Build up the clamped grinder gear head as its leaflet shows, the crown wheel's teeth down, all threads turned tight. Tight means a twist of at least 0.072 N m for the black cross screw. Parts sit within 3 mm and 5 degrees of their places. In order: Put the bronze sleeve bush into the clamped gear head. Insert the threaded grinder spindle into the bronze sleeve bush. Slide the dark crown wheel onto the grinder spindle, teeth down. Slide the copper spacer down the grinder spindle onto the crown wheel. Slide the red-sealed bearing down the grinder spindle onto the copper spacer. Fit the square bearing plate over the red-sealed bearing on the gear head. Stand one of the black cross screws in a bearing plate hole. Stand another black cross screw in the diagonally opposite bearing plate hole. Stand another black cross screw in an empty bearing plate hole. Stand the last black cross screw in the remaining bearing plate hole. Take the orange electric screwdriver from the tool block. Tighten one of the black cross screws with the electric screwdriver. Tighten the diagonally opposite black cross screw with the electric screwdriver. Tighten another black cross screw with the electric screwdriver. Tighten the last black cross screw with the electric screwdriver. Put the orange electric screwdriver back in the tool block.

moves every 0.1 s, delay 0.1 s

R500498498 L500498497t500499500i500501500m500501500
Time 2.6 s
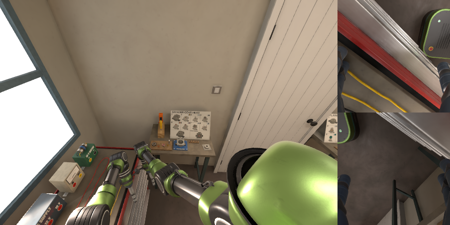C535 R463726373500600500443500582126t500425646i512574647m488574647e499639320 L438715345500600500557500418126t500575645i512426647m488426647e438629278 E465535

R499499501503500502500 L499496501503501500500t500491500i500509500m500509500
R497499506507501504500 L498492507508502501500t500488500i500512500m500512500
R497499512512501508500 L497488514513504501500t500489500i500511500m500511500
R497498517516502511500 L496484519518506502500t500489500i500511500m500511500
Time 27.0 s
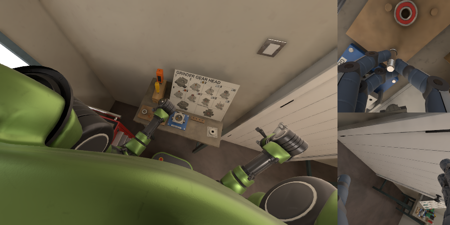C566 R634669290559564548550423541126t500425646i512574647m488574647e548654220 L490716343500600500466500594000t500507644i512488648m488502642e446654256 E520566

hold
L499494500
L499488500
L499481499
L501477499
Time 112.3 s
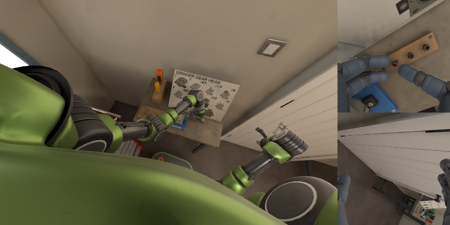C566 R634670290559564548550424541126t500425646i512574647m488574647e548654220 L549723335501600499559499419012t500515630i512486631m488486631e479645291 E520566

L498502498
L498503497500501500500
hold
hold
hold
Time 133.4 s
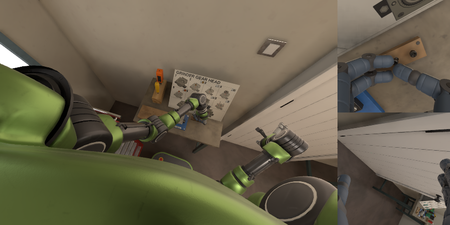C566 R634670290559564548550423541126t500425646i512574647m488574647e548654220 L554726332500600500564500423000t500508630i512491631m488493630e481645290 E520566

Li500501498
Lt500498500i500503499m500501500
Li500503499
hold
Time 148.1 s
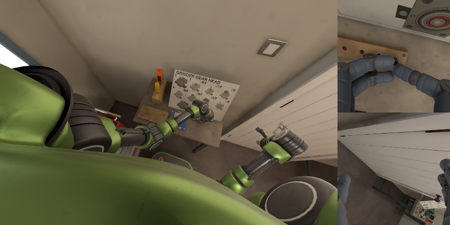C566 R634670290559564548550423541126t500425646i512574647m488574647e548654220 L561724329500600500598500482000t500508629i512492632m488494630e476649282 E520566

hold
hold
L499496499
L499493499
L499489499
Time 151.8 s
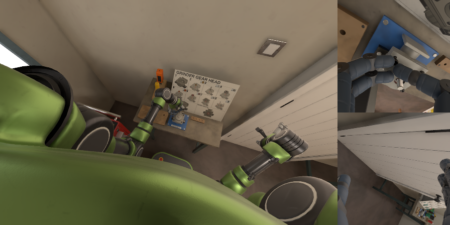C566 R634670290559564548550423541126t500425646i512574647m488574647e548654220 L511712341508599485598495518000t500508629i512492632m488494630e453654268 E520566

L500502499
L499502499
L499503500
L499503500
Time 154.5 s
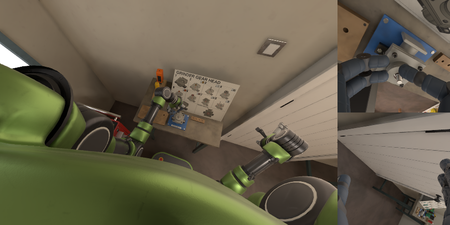C566 R634670290559564548550423541126t500425646i512574647m488574647e548654220 L511708341508599485598495518012t500515630i512486631m488486630e453654268 E520566

L495488510510500505500
L494491511511500506500
L495493509510500505500
hold
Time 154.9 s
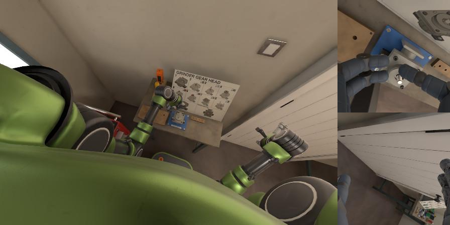C566 R634670290559564548550423541126t500425646i512574647m488574647e548654220 L509704345502600497598499518012t500515630i512486631m488486630e452654266 E520566

L498498502
hold
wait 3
Lt500507507i500493507m500493507
Lt500526516i500475516m500475516
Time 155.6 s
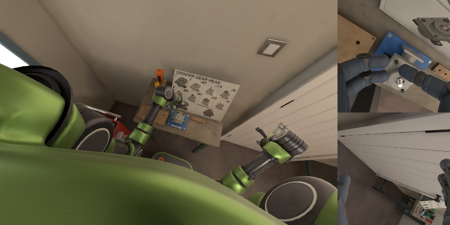C566 R634670290559564548550423541126t500425646i512574647m488574647e548654220 L509704346501600500598500518012t500515630i512486631m488486630e452655266 E520566

Lt500547517i500460517m500459517
Lt500548509i500453509m500453509
Lm500467502
Lt500518497i500478497m500479498
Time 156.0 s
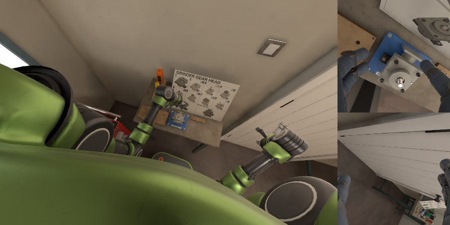C566 R634669290559564548550423541126t500425646i512574647m488574647e548654220 L509704346501600500598500518092t500557648i512448649m488448649e452655266 E520566

Lm500489498
hold
L499497500t500496499i500504499m500503499
L495488503t500488500i500512500m500511500
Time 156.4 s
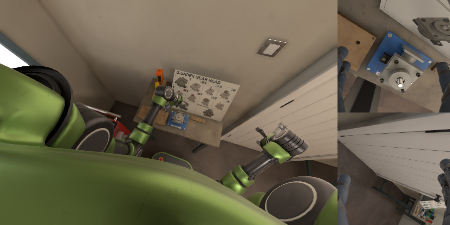C566 R634670290559564548550423541126t500425646i512574647m488574647e548654220 L509704346501600500598500518126t500574646i512427647m488427647e452655266 E520566

L490476507501501500500t500488500i500512500m500511500
L483462511501503500500t500489500i500512500m500511500
L479451514500503500500t500489500i500511500m500510500
L476445517500504500500t500489500i500512500m500511500
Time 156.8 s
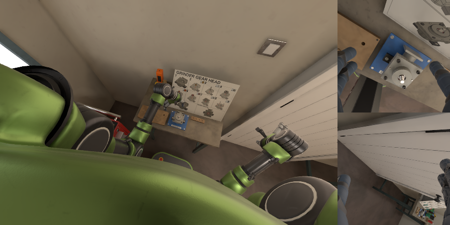C566 R634670290559564548550423541126t500425646i512574647m488574647e548654220 L506697348501600500599499516105t500561646i512440647m488439647e452654267 E520566

L475442518t500489500i500512500m500511500
L474443520500504501500t500489500i500512500m500511500
L474445522499504501500t500489500i500512500m500511500
L472452529499504501500t500489500i500505500m500511500
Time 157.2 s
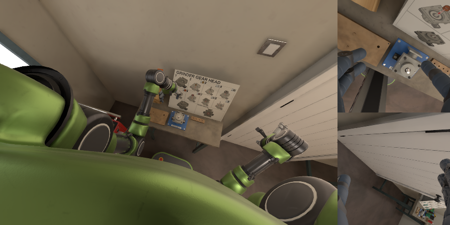C566 R634670290559564548550423541126t500425646i512574647m488574647e548654220 L498678354501600501599499513078t500548646i512454647m488452647e454654275 E520566

L471460537500504500500t500496500i500505500m500504500
L470473546500504500500t500496500i500504500m500505500
L472485553500504500500i500503500m500502500
L476495558500504501500
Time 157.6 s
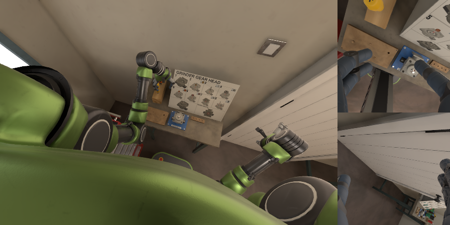C566 R634669290559564548550423541126t500425646i512574647m488574647e548654220 L488664368501600500600499507060t500539646i512462647m488461647e456649294 E520566

L481501561i500501500
L488505562501503500500m500502500
L494507561501503500500
L499507554501504500500
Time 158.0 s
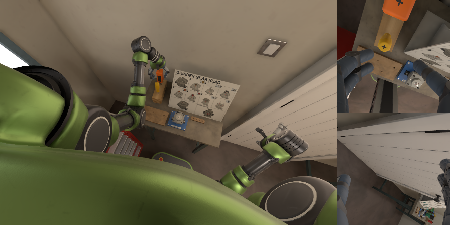C566 R634669290559564548550423541126t500425646i512574647m488574647e548654220 L482664386500600499600500504058t500538646i512463647m488462647e455643307 E520566

L501506544
L501504527
hold
hold
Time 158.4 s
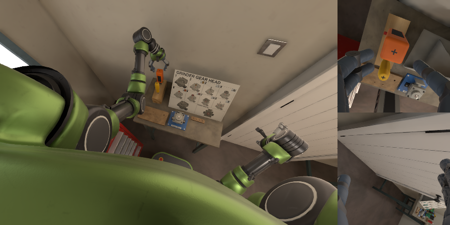C566 R634669290559564548550423541126t500425646i512574647m488574647e548654219 L482666402500600499600500500057t500538646i512463647m488464647e456635319 E520566

L500499499
hold
hold
L500511500
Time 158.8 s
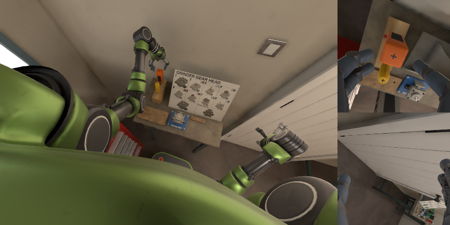C566 R634669290559564548550423541126t500425646i512574647m488574647e548654220 L482666403500600500600500500057t500538646i512463647m488464647e456635320 E520566

L500522500
L499534499
L499539499
L499542499
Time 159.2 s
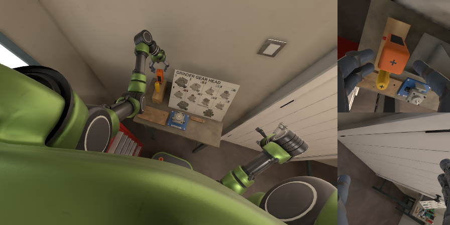C566 R634669290559564548550423541126t500425646i512574647m488574647e548654220 L482672403500600500600500500057t500538646i512463647m488464647e456635319 E520566

L499543499
L500541499
L500538499
L500528499
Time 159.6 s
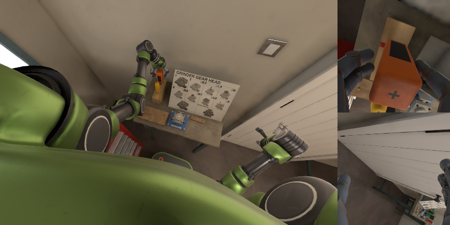C566 R634669290559564548550423541126t500425646i512574647m488574647e548654220 L482687403500600500600500500057t500538646i512463647m488464647e456637317 E520566

L500518499
L500508499
hold
hold
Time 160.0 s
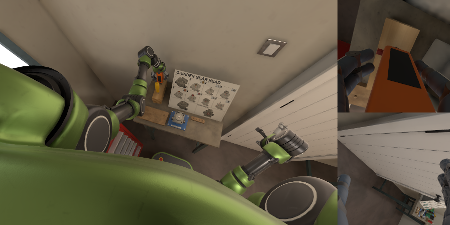C566 R634669290559564548550423541126t500425646i512574647m488574647e548654220 L482695403500600500600500500057t500538646i512463647m488464647e456637317 E520566

L500501499i500504500
Li500505500
Lt500486497i500510498m500511498
Lt500472491i500519495m500522494
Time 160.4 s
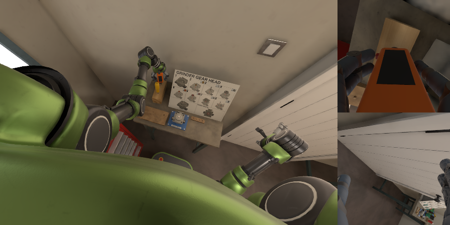C566 R634669290559564548550423541126t500425646i512574647m488574647e548654220 L482695403500600500600500500056t500538646i512466647m488464647e456637317 E520566

Lt500464485i500526492m500529491
Lt500472488i500521493m500521493
Lt500468486i500526491m500526492
hold
Lm500525492
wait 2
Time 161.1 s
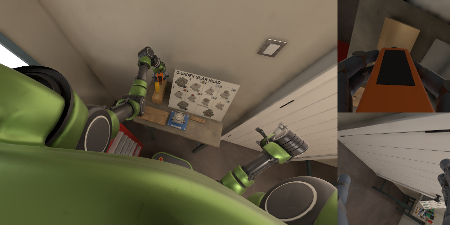C566 R634669290559564548550423541126t500425646i512574647m488574647e548654220 L482695403500600500600500500036t500527643i512474645m488475645e456637317 E520566

L499490499
L499480499
L499467500
L500458499
L500451499
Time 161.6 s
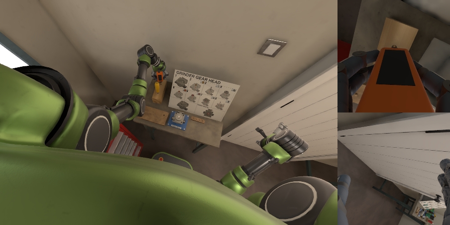C566 R634669290559564548550423541126t500425646i512574647m488574647e548654219 L482691403501600500600499500036t500527643i512474645m488475645e455637316 E520566

L500447498
L502451494500501501500
L506456487
L512460475
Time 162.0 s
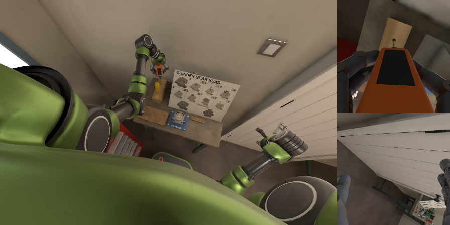C566 R634669290559564548550423541126t500425646i512574647m488574647e548654219 L482673402500600501600500500036t500527643i512474645m488475645e456636318 E520566

L517461463499501500500
L522468451499502500500
L526477444
L528487440500502500500
